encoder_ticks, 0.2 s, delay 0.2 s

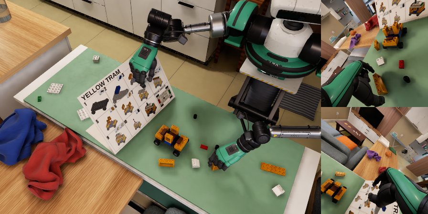R joints 85 54 -35 89 62 -99 20, 578 -349 333, 0 0 -100, 100 -1 0, 11, tips 15 28 124, 15 65 125, 7 43 74, -10 40 66, -21 39 59. L joints 89 31 -90 92 65 -50 27, 569 -9 59, 0 -1 -100, -76 65 -1, 51, tips 15 -2 124, 15 -91 125, 6 -44 74, -10 -40 66, -21 -39 60. Torso joints 217. Base. Camera 1104 48 1017, -52 -34 -78, -54 84 0
3015,2661,1646,3065,2752,926,2277,11,15,28,124,15,65,125,7,43,74,-10,40,66,-21,39,59,3063,2397,1020,3091,2793,1474,2361,51,15,-2,124,15,-91,125,6,-44,74,-10,-40,66,-21,-39,60,217,0,0,2048

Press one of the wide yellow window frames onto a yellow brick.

3015,2661,1646,3065,2752,926,2277,11,15,29,124,15,65,125,7,44,74,-10,40,66,-21,39,59,3041,2392,1013,3078,2771,1493,2364,50,15,-2,124,15,-92,125,6,-44,74,-10,-40,66,-21,-39,60,217,0,0,2048
